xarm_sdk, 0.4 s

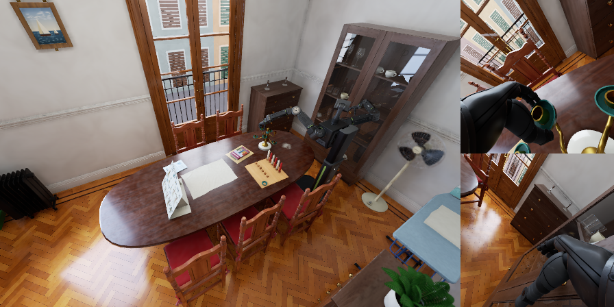R 215 -645 342, 0 0 -100, 100 0 0, 81, tips 13 -10 103, 18 89 104, 3 90 105, -11 90 102, -24 88 86. L 626 416 220, -5 0 -100, -99 -11 5, 51, tips 13 -6 105, 20 -70 105, 5 -70 105, -9 -34 48, -18 -34 43. Base. Camera -795 1778 1497, 63 -41 -66, -52 -85 3
right.set_servo_cartesian([215.4, -644.8, 342.5, -179.9, -0.1, 90.0])
right.set_gripper_position(850)
right.move_thumb(12.5, -10.4, 103.3)
right.move_index(17.8, 89.0, 104.3)
right.move_middle(3.3, 89.6, 105.3)
right.move_ring(-10.5, 89.9, 102.2)
right.move_little(-23.6, 87.9, 85.7)
left.set_servo_cartesian([626.2, 415.5, 220.1, 177.0, 0.5, -83.8])
left.set_gripper_position(535)
left.move_thumb(12.6, -6.3, 104.5)
left.move_index(19.7, -69.8, 105.2)
left.move_middle(4.9, -69.6, 105.1)
left.move_ring(-8.6, -34.3, 47.8)
left.move_little(-17.9, -33.7, 43.4)
base.move(0.0, 0.0, 0.0)

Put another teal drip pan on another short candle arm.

right.set_servo_cartesian([215.1, -645.0, 342.5, -179.9, 0.0, 90.0])
left.set_servo_cartesian([626.0, 415.6, 219.6, 177.0, 0.5, -83.8])
left.set_gripper_position(653)
left.move_thumb(12.7, 0.4, 104.5)
left.move_index(20.0, -76.7, 105.5)
left.move_middle(4.9, -76.6, 105.3)
left.move_ring(-8.3, -34.0, 48.3)
left.move_little(-17.8, -33.7, 44.4)
